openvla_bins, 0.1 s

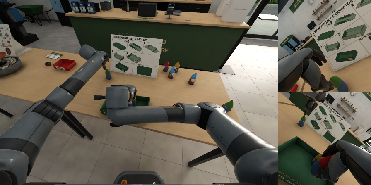R -63 37 568, 3 58 82, 21 -80 56, 36, tips 16 18 124, 26 71 125, 6 71 125, -14 64 121. L -247 -214 779, 1 45 89, -3 89 -45, 61, tips 17 -8 124, 27 -85 125, 6 -86 125, -16 -86 121. Base. Head 0 48. Camera 1345, 0 -67 -74

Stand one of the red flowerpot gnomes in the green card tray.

128 139 140 128 128 128 56 128 128 128 128 128 128 128 128 128 128 128 128 128 128 128 128 128 128 164 128 128 128 128 128 128 128 128 128 128 128 128 128 128 128 128 128
